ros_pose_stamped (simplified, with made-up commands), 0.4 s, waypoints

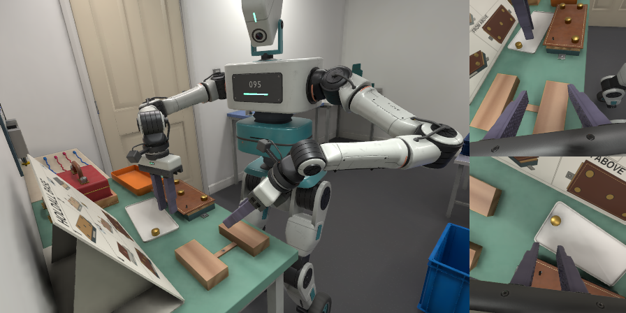R 505 -85 889, -1 0 -100, 14 -99 0, 34. L 433 126 902, 12 -70 -71, -98 -17 0, 76. Base. Camera 874 517 1281, -71 -62 -34, -63 77 -7
right_pose: {position: {x: 0.5053, y: -0.0846, z: 0.8887}, orientation: {x: 0.998, y: 0.070, z: -0.004, w: 0.002}}
right_gripper: {position: 0.0336}
left_pose: {position: {x: 0.4329, y: 0.1264, z: 0.9018}, orientation: {x: 0.707, y: -0.594, z: 0.293, w: 0.246}}
left_gripper: {position: 0.0765}
base: {forward: 0.0000, left: 0.0000, turn_left: 0.000}

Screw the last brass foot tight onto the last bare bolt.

right_pose: {position: {x: 0.5558, y: -0.0876, z: 0.8880}, orientation: {x: 0.920, y: 0.391, z: 0.000, w: 0.002}}
left_pose: {position: {x: 0.4331, y: 0.1264, z: 0.9019}, orientation: {x: 0.707, y: -0.595, z: 0.293, w: 0.246}}
base: {forward: -0.0001, left: 0.0000, turn_left: 0.000}
